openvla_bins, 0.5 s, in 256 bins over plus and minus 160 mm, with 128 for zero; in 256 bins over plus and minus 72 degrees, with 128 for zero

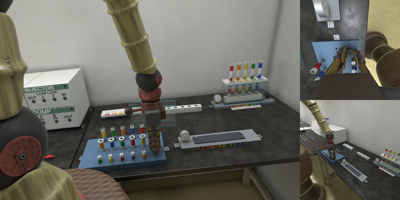R 20 180 770, 9 90 43, 6 43 -90, 25. Base. Camera 1352, -9 -90 -43

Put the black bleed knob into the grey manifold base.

128 122 126 128 128 128 30 128 128 128
